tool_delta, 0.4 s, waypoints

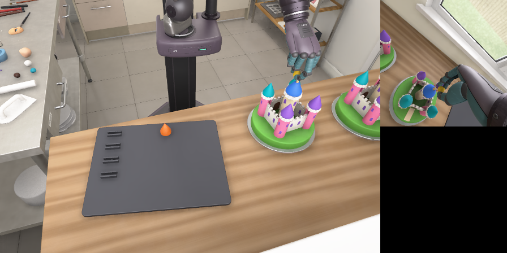R 291 445 578, -1 100 0, 30 0 -95, 11, tips 15 32 125, 24 57 126, 6 58 125, -10 42 58, -22 41 53. Camera 678, -1 76 65, 100 1 0

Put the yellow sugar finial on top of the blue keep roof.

R510503501500500500489t502509498i498493498m500497499r500501499l500501499
